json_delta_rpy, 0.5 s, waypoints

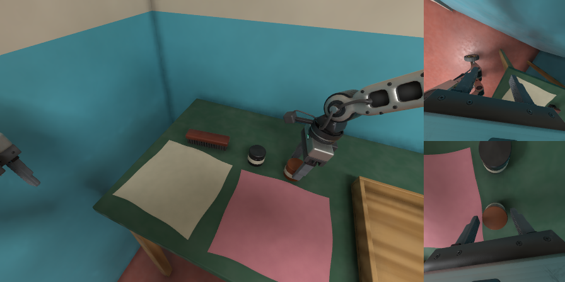R 471 -241 48, 4 17 -98, 97 -26 0, 69. L 301 369 157, 0 0 -100, 97 -26 0, 69. Base. Camera 122 0 476, 72 0 -69, 1 -100 0

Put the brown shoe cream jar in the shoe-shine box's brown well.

{"right": {"position": {"x": 0.0, "y": 0.4, "z": -8.2}, "rotation": {"roll": 0.1, "pitch": -0.3, "yaw": -0.2}}, "left": {"position": {"x": -0.1, "y": 0.0, "z": 0.0}, "grip": 0.64}, "base": {"forward": 0.0, "left": 0.0, "turn_left": 0.1}}
